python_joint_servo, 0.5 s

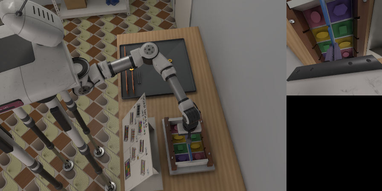R joints -3 99 106 93 81 74 20, 650 -360 95, 0 0 -100, -96 29 0, 3. Torso joints 683. Base. Camera 297 -845 1336, 16 55 -82, 93 -37 -7
arm.servo_j([-0.054, 1.735, 1.846, 1.621, 1.415, 1.293, 0.347])
arm.gripper.move(0.003)
torso.move(0.683)
base.move(0.000, 0.000, 0.000)

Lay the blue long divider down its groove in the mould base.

arm.servo_j([-0.051, 1.724, 1.856, 1.617, 1.426, 1.284, 0.345])
arm.gripper.move(0.000)
